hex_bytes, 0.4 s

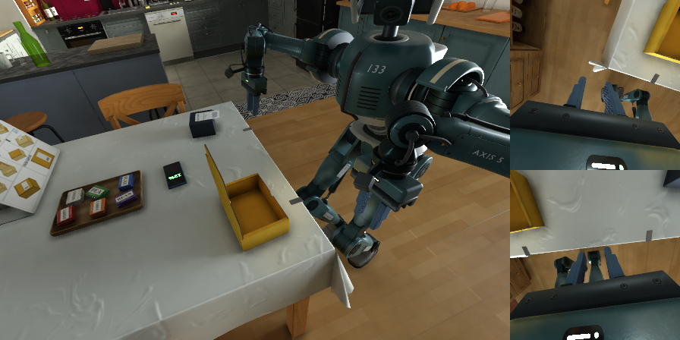R -48 432 832, -13 99 -7, -44 0 90, 34. L 194 431 325, -12 99 -7, -43 1 90, 33. Base. Camera 1392, -6 66 75, 100 9 0

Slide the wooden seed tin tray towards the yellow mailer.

800800800800800800B1F800800800800800800B226D85D09D6
